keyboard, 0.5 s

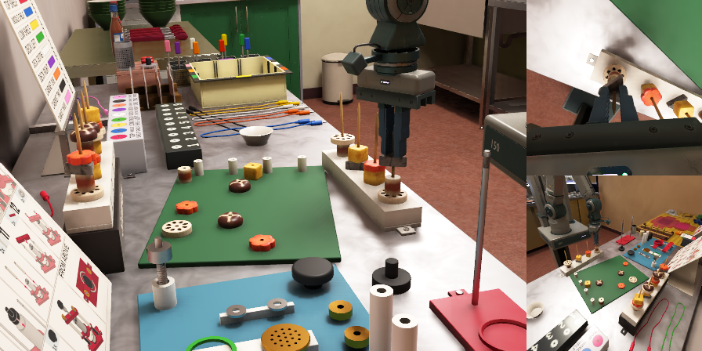R 188 300 903, 0 100 0, -67 0 74, 13. Base. Camera 422, -2 35 94, 100 5 0

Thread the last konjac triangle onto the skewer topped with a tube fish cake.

> f19
